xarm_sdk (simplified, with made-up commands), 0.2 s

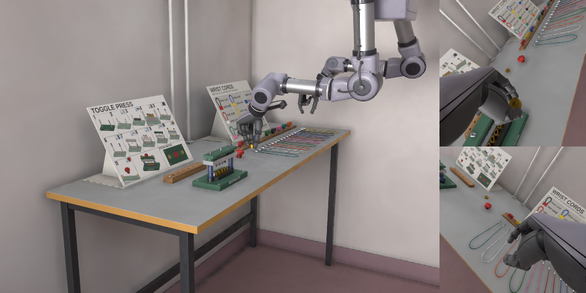R 352 -299 182, -4 13 -99, 96 26 0, 13, tips 15 27 125, 22 67 126, 5 43 74, -11 40 66, -27 38 59. L 394 164 123, 0 -1 -100, -82 58 0, 19, tips 15 -26 124, 22 -61 125, 5 -61 126, -12 -43 55, -28 -40 51. Base. Camera -315 1648 496, 48 -85 -23, -87 -49 0
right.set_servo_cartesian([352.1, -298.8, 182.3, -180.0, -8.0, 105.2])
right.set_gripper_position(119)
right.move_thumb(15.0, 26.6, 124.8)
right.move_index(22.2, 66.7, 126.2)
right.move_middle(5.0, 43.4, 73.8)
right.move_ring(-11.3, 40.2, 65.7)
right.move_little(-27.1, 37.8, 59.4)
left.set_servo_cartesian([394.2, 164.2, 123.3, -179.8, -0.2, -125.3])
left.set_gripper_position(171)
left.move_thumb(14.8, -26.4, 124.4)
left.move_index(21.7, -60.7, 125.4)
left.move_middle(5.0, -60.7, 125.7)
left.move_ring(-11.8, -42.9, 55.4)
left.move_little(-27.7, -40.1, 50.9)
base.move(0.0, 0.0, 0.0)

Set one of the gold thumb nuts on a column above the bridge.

right.set_servo_cartesian([352.2, -298.8, 182.3, -180.0, -7.9, 105.2])
right.set_gripper_position(118)
right.move_thumb(14.9, 26.7, 124.8)
right.move_index(22.5, 66.7, 126.2)
right.move_middle(5.0, 43.4, 73.9)
right.move_ring(-11.5, 40.2, 65.8)
right.move_little(-27.3, 37.7, 58.9)
left.set_servo_cartesian([402.8, 187.5, 141.7, -180.0, -0.2, -116.2])
left.set_gripper_position(41)
left.move_thumb(15.8, -40.4, 120.9)
left.move_index(21.7, -55.8, 123.4)
left.move_middle(5.0, -50.8, 121.2)
left.move_ring(-11.6, -42.5, 55.8)
left.move_little(-27.5, -40.2, 50.9)
